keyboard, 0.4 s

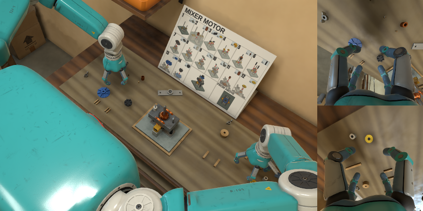R 374 946 379, 0 100 0, -96 0 29, 84, tips 0 -50 123, 46 0 123, 0 47 123, -47 0 124. L -118 914 722, 1 100 0, 67 0 74, 61, tips 0 37 123, 36 0 123, 0 -37 123, -37 0 123. Base. Camera 1034, 5 84 54, 100 -6 0

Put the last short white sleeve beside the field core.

R> d68 f23 s21 q6 x28 thumb 0 11 0 index -13 0 0 middle 0 -14 0 ring 14 0 0 L> x1
